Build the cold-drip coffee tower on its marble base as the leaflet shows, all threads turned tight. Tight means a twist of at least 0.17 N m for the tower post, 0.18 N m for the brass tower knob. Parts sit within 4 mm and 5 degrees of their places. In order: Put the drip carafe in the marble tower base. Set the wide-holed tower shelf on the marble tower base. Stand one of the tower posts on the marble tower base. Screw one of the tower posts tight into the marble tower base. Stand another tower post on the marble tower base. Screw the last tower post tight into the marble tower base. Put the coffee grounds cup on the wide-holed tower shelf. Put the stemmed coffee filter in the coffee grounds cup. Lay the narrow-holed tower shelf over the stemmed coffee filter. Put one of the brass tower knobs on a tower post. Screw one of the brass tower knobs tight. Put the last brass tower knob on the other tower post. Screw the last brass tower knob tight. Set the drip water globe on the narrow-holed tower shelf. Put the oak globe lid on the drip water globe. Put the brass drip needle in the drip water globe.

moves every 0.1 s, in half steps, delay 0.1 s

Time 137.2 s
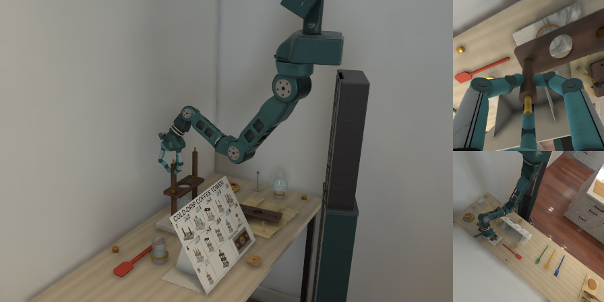C519 R453692738500600499600500496017t500483650i514508650m485509651e520658700

R497498499503518501500t500499500i501500500m499500500
R497498499500458500500t500499500
R499500498500412500500t500498500i501501500m499501500
R500500500500388500500t500498500i501500499m498501500
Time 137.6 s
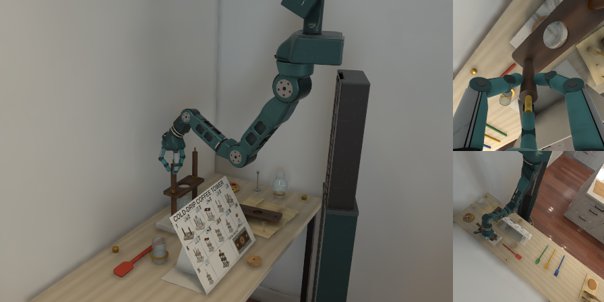C519 R453692738500600500600500495022t500481651i516510651m483510652e520657701

R498500501500384500500t500500499i499499499m500500499
R498500501500384500500t500501500i498499499m501500500
R500500500498392501500t500499502i501500502m501499501
R500498500498430501500t500501502i503502502m502499501
